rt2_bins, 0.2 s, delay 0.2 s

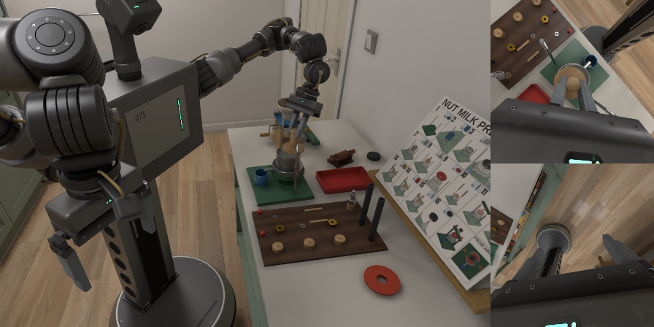R 422 -387 398, 0 0 -100, 0 -100 0, 110. L 377 359 217, -11 -44 -89, -97 25 -1, 22. Base. Camera 752 -565 768, -44 70 -56, 86 52 -2

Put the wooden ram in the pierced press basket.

0 128 128 128 128 128 128 0 128 128 128 128 128 128 255 128 128 128
